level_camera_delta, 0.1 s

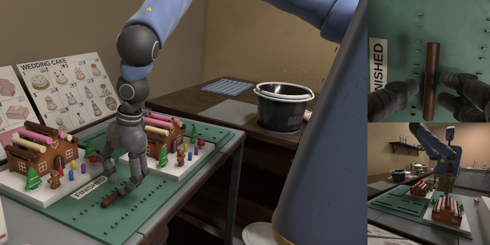R -152 446 719, -16 98 7, 88 18 -44, 24, tips 0 -24 176, 15 23 178, -15 22 178. Camera 503, 1 36 93, 100 -4 0

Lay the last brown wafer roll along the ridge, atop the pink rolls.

R499515499501501499500t500500500i500500500m500500500
